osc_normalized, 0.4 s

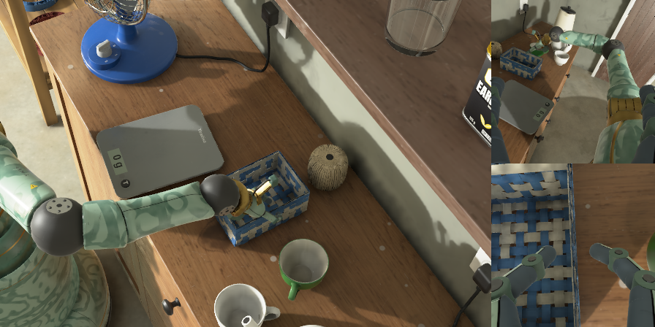R 484 -463 882, 64 1 -77, 2 -100 0, 21, tips 0 -16 96, 0 16 97. L 235 53 1193, 18 -97 -15, -94 -21 26, 83, tips 0 50 96, 0 -49 97. Camera 70 -1028 2046, 30 48 -83, 87 -50 2

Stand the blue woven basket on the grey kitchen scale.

[0.000, -0.005, -0.135, 0.000, 0.000, 0.000, 0.50, 0.000, 0.006, 0.000, 0.000, -0.009, 0.003, 0.000, 0.000, 0.000, 0.000, 0.000, 0.000, -1.00, 0.000, 0.000, 0.000, 0.000, 0.000, 0.000]
